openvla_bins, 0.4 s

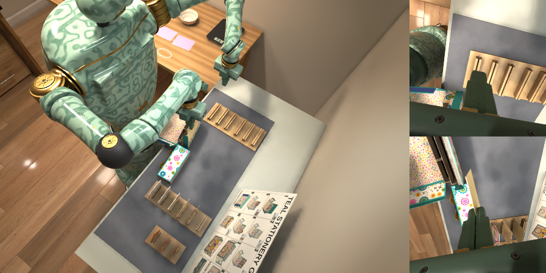R -53 -41 932, 1 59 81, 92 32 -24, 0. L 89 -239 1119, -7 45 89, 83 52 -20, 0. Base. Camera 1875, 7 -46 -89

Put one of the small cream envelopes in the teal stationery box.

117 67 159 128 128 128 0 128 128 128 128 128 128 0 128 128 128
